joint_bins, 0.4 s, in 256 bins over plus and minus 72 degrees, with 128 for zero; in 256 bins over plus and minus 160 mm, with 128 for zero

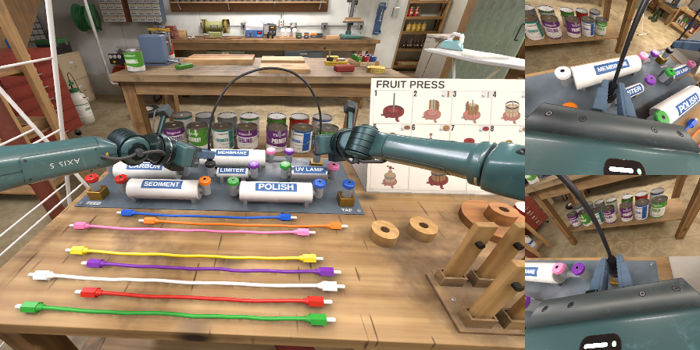R joints 94 26 -108 64 -135 24 64, 765 -142 94, 88 23 -42, 25 -97 -1, 16. L joints 95 44 -106 81 -85 15 2, 687 170 97, 73 -51 -45, -57 -82 1, 16. Torso joints 216. Base. Head 2 33. Camera 115 3 404, 84 3 -55, 3 -100 0

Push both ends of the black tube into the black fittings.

125 125 125 122 135 126 123 0 124 126 129 124 132 130 123 0 127 128 128 128 128 128
